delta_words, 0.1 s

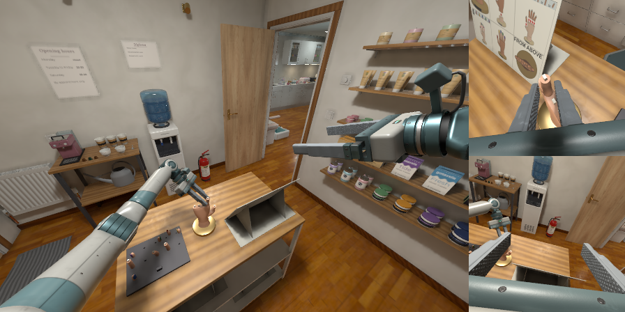R 211 171 366, -46 41 79, 83 -12 54, 128. L -152 635 590, 66 74 -13, -21 1 -98, 28. Base. Camera 841, 0 52 86, 100 0 0

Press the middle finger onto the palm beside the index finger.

R right 0 tipaway 0 L left 10 up 18 B500500500
